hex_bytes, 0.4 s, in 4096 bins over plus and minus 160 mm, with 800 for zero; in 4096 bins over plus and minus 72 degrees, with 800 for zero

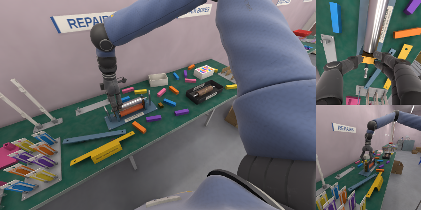R -253 481 480, -13 99 -6, 60 4 -80, 29, tips 0 -26 176, 15 22 177, -15 29 178. Base. Camera 1370, 0 71 71, 100 0 0

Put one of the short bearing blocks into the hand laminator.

7E87FE8237F085C7FCE758008008008008008008008177FB8007FE7FE
